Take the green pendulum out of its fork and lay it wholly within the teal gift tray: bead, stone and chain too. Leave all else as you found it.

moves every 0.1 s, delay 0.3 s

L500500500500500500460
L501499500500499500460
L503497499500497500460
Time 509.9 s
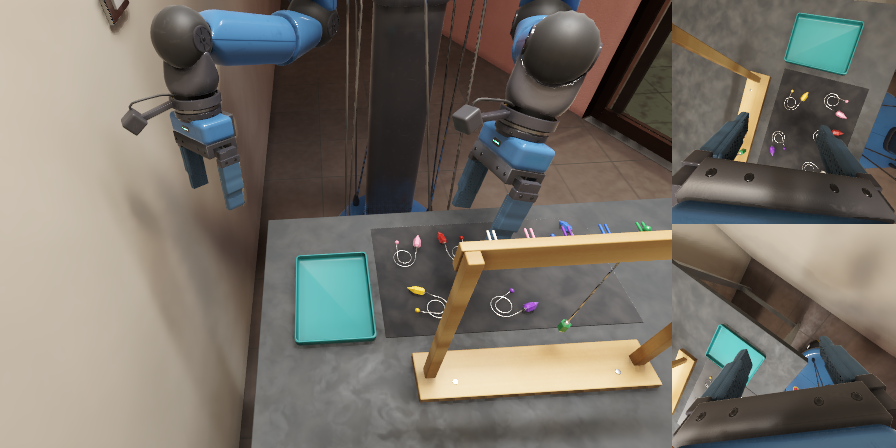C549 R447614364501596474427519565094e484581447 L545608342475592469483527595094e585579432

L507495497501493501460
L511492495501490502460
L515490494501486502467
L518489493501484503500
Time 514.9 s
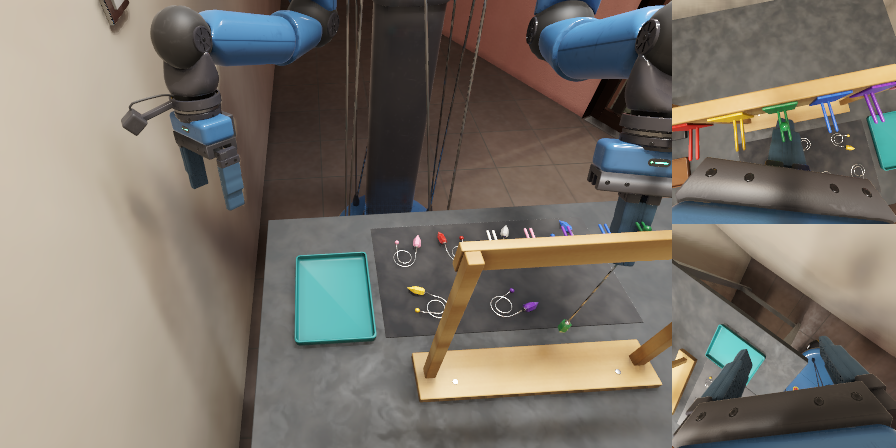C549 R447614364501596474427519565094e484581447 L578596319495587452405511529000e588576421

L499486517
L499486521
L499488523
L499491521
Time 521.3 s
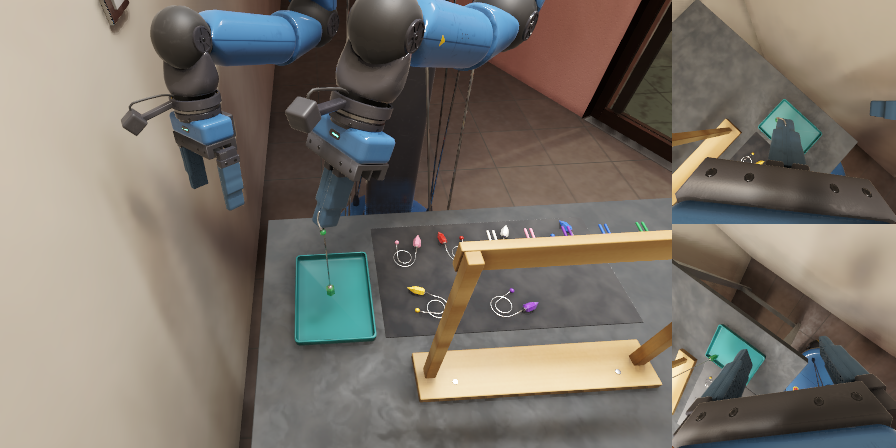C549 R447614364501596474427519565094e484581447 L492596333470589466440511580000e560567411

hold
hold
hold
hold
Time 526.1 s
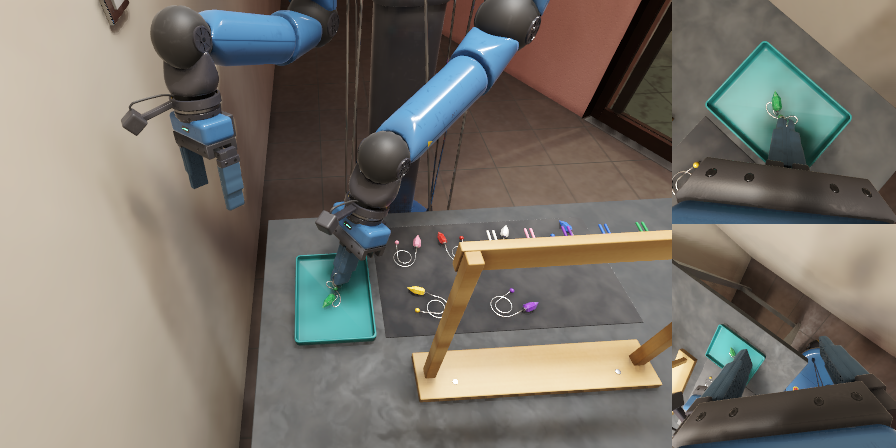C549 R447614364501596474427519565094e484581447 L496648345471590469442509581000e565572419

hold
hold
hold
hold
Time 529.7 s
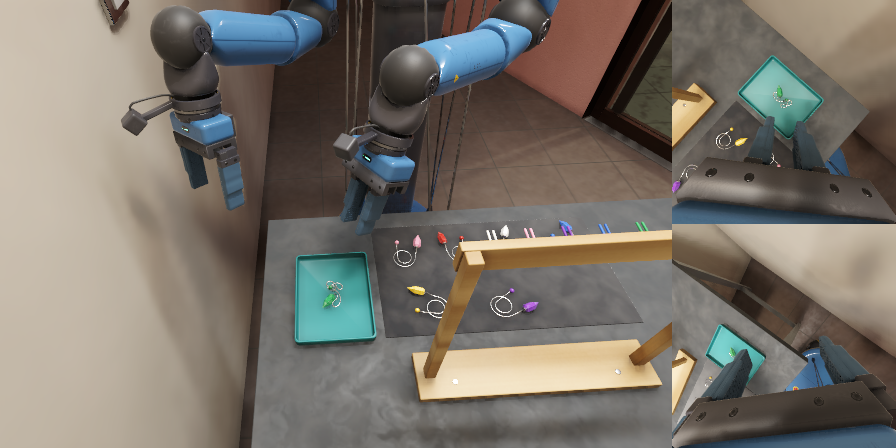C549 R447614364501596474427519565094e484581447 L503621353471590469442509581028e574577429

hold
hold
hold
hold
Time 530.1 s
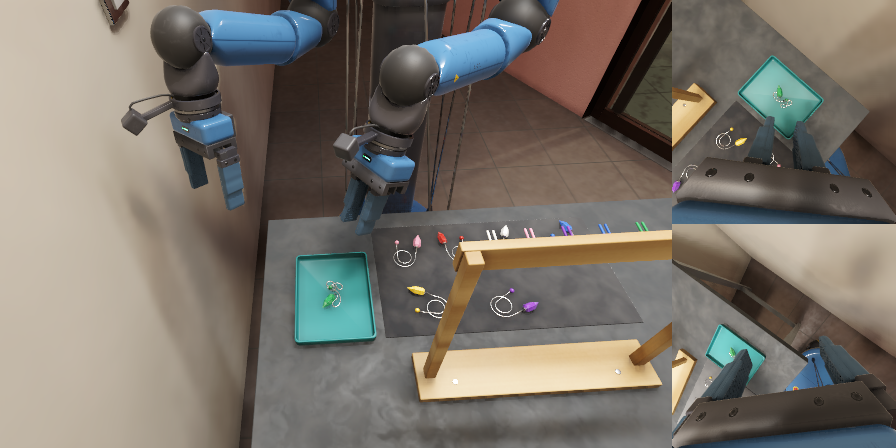C549 R447614364501596474427519565094e484581447 L503621353471590469442509581028e574577429

done
